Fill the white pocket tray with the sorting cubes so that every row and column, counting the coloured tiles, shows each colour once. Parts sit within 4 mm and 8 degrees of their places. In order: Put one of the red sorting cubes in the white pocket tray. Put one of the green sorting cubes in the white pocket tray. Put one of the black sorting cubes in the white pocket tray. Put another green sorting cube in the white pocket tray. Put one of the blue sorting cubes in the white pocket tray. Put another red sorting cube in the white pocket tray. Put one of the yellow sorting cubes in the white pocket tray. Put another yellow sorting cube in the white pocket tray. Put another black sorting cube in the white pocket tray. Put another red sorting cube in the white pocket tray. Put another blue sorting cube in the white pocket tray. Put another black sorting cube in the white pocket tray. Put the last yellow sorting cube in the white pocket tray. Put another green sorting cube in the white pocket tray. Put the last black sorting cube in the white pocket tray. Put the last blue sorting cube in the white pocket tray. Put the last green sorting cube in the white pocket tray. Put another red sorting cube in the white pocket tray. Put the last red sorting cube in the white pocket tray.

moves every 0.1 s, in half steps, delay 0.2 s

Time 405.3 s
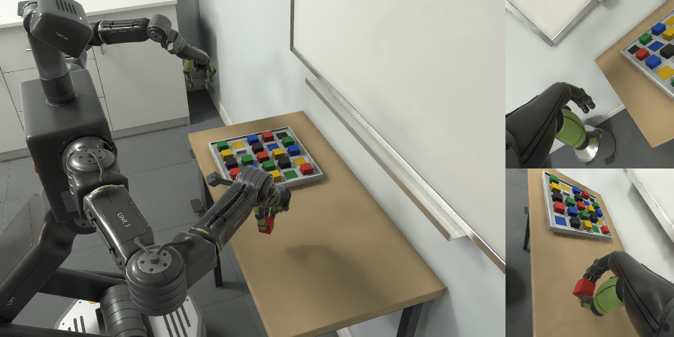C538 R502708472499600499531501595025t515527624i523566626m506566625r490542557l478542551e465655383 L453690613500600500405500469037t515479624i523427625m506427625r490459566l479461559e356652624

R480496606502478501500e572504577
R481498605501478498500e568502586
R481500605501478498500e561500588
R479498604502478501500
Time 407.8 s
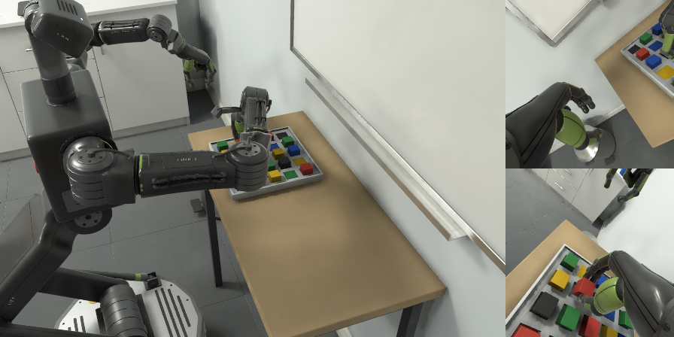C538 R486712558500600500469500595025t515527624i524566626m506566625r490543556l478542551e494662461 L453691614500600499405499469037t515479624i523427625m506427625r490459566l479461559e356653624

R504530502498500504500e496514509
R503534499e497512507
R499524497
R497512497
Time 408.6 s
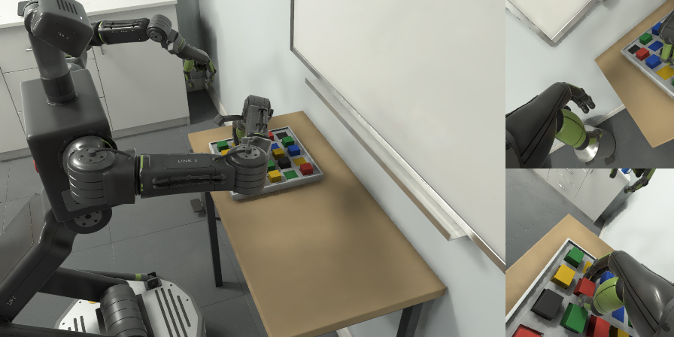C538 R486719559498600499469500595025t515527624i524566626m506566625r490543556l478542551e493665462 L453691614500600499405499469037t515479624i523427625m506427625r490459566l479461559e356652624

R499500497t500505499i500497499m500497499
Rt500499500i500501500m500501500
R500496496t500497500i500503500m500503500
R502482490500502500500t500496500i500505500m500504500
R504464480500504500500
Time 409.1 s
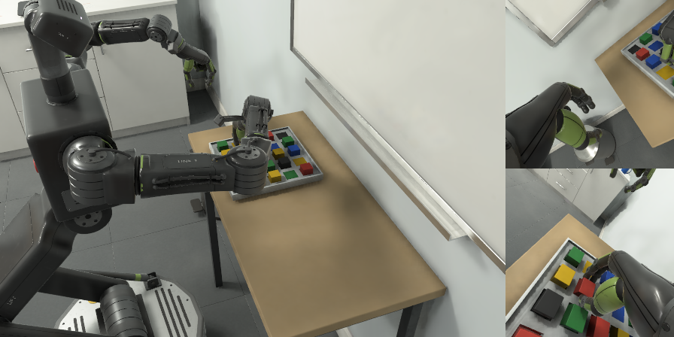C538 R486719559498600499469500595028t515525624i524567626m507568626r490543556l478542551e493665462 L453691614500600499405499469037t515479624i523427625m506427625r490459566l479461559e356652624

R510452461500510500500t500499500i500503500m500502500
R513450441500520500500m500501500
R518454425500526500500r500498503l500500502
R521458416500530500500r500498506l501498505
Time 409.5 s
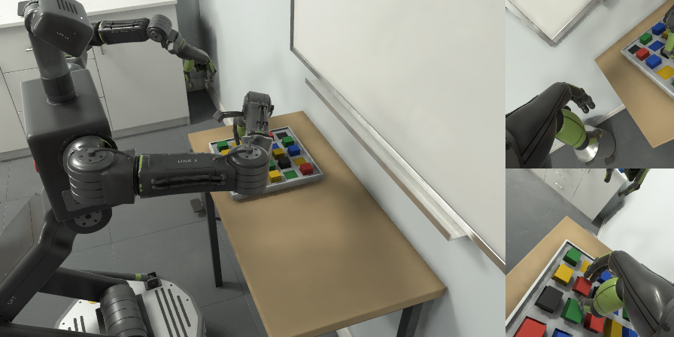C538 R488712553498600499474501597035t515522624i524572626m507571626r490543556l478542551e495660453 L453691614500600499405499469037t515479624i523427625m506427625r490459566l479461559e356652624

R523464412500532500500r500498506l501497506e497468406
R524468410500532500500r500500503l500499503e490466409
R522470410500532500500r500500502l500500502
R523472408498532499500r500500502l500500502
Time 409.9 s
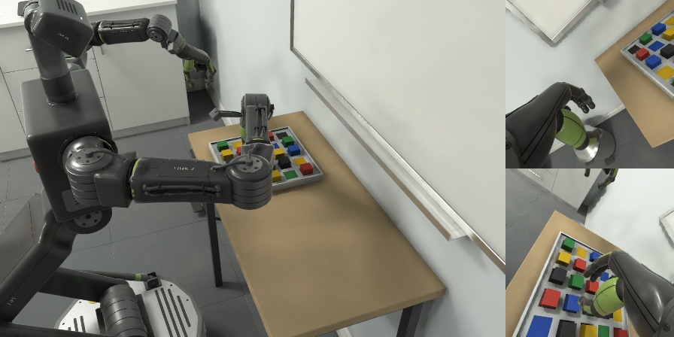C538 R493704535499600500497500600035t515522624i524572626m507572626r490540562l479540556e494653432 L453691614500600499405499469037t515479624i523427625m506427625r490459566l479461559e356653624

R524472408498530499500r500499503
R524472408500530500500r500500502
R524472410500532500500r500500502l500500501
R522472410498532499500
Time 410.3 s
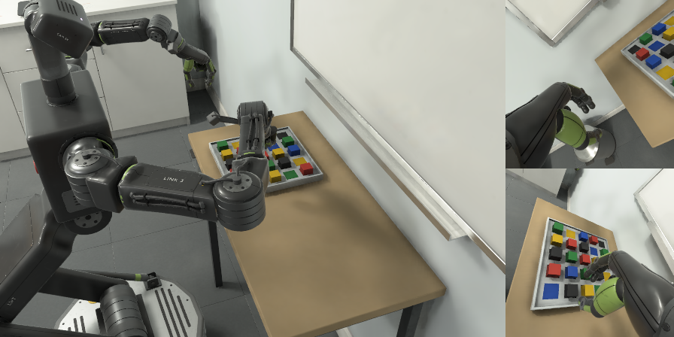C538 R499698515499600500521500598035t515522624i524572626m507572626r490540564l478540558e488651413 L453691614500600499405500469037t515479624i523427625m506427625r490459566l479461559e356653624

R521474418498532499500e460488434
R519478428498530499500l501499501e464490446
R515482443498524499500e471496460
R510488459500516500500e477500471
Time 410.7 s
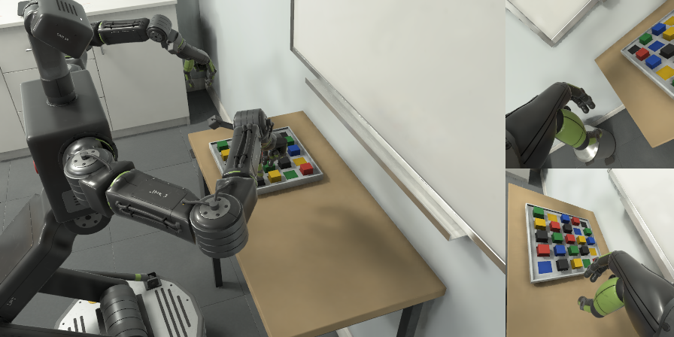C538 R504692497500600500544500590035t515522624i524572626m507572626r490540566l478540559e480649399 L453690614500600499405500469037t515479624i523427625m506427625r490459566l479461559e356652624

R505492478500508500500
R501496492
hold
hold
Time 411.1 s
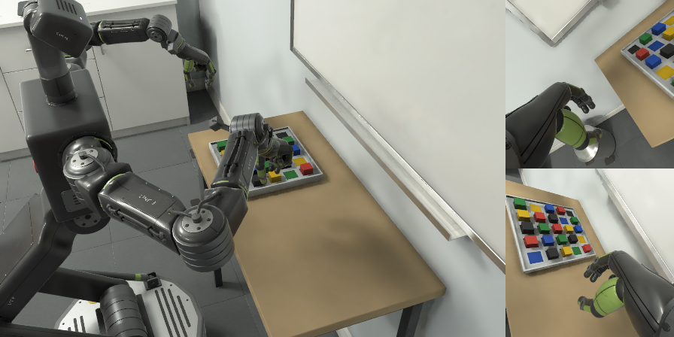C538 R506690490500600500553500585035t515522624i524572626m507572626r490540566l479539560e477649395 L453691614500600499405499469037t515479624i523427625m506427625r490459566l479461559e356652624

hold
hold
hold
hold
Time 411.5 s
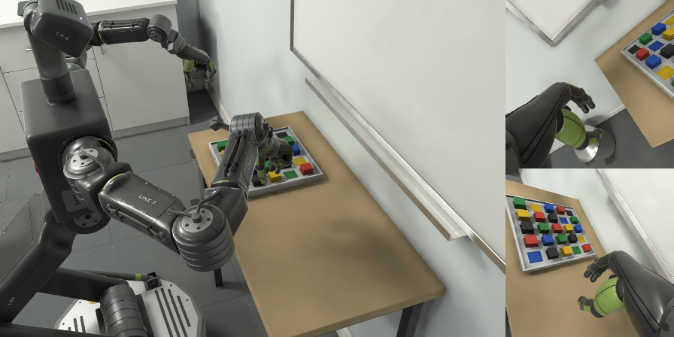C538 R506690490500600500553500585035t515522624i524572626m507572626r490540566l479539560e477649395 L453691614500600499405500469037t515479624i523427625m506427625r490459566l479461559e356652624

hold
hold
hold
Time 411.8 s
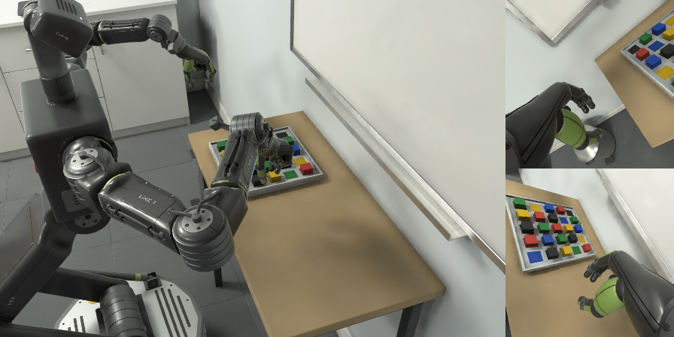C538 R506690490500600500553500585035t515522624i524572626m507572626r490540566l479539560e477649395 L453691614500600499405500469037t515479624i523427625m506427625r490459566l479461559e356652624

hold
hold
R500498500
done
